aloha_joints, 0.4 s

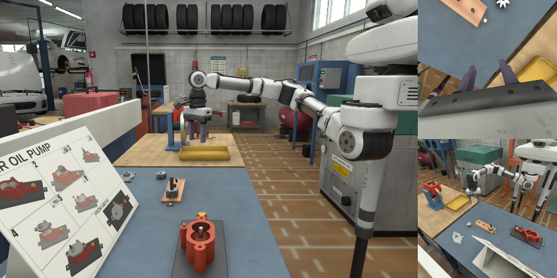R joints 72 107 -84 86 106 -96 144, 732 -256 152, 1 0 -100, 78 -63 1, 52. Torso joints 534. Base. Camera 605 741 383, 8 -97 -23, -100 -8 0
[1.263, 1.866, -1.468, 1.494, 1.857, -1.682, 2.511, 0.47, 0.534, 0.000, 0.000, 0.000]

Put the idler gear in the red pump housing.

[0.978, 1.795, -1.555, 1.191, 1.766, -1.665, 2.289, 0.47, 0.534, 0.000, 0.000, 0.000]
